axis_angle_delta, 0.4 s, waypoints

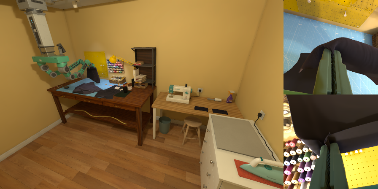R 754 -145 396, 75 0 -66, -1 100 0, 3. L 754 31 397, 75 0 -66, 0 -100 0, 3. Base. Camera -1279 -2077 958, 83 36 -42, 38 -92 -3

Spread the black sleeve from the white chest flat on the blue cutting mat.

right position: -7.2 -0.8 -7.0; rotation: -0.03 1.00 0.04 11.1; gripper: 0.4
left position: -8.2 -1.2 -7.0; rotation: 0.01 1.00 0.01 11.1; gripper: 0.4
base: 0.0 0.0 0.0
